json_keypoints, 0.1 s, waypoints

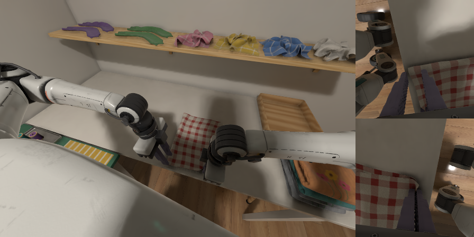R 326 -10 796, 6 4 -100, -99 -12 -7, 3. L 297 148 825, 2 -29 -96, 99 12 -2, 28. Base. Head 24 49. Camera 141 32 1285, 60 26 -76, 41 -91 0
{"right": {"points": [318.4, -15.0, 915.6, 337.1, -8.6, 796.7, 314.6, -11.2, 795.2]}, "left": {"points": [295.4, 183.4, 939.8, 321.3, 151.1, 824.6, 273.4, 145.5, 825.5]}, "base": [0.0, 0.0, 0.000], "head": [0.418, 0.860]}

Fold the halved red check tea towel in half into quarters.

{"right": {"points": [320.4, -14.7, 915.7, 338.2, -8.4, 796.5, 313.7, -11.4, 795.3]}, "left": {"points": [295.9, 181.9, 940.1, 321.9, 151.0, 824.6, 274.1, 145.5, 825.3]}, "head": [0.415, 0.860]}
